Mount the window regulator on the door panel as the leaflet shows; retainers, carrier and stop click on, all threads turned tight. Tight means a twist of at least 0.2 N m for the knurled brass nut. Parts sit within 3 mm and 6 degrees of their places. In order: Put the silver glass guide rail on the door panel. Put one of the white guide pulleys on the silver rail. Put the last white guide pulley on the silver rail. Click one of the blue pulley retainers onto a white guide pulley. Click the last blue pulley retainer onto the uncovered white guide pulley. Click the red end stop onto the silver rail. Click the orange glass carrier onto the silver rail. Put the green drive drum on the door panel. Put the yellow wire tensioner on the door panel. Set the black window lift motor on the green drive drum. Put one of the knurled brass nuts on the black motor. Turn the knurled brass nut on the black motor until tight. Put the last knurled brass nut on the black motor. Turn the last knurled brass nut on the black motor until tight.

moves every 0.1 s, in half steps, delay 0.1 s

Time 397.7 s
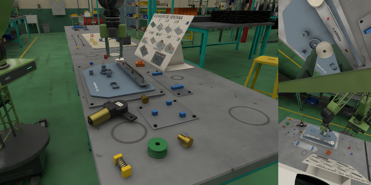C524 R471554458499600501600501502048e382421487

R565502414
R565502414
R566500416
R563500415
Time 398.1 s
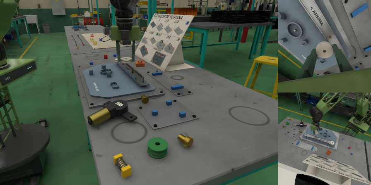C524 R485555439499600501600501502048e391432476

R563502418
R555510428
R545516442
R529522461
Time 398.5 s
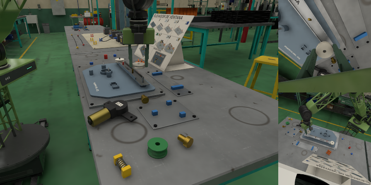C524 R498556423499600501600501502048e400445465

R516524477
R507516493
hold
hold
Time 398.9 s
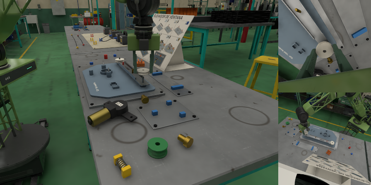C524 R501560418500600500600500502048e404451461

hold
R499504498
R499508498
R498512501
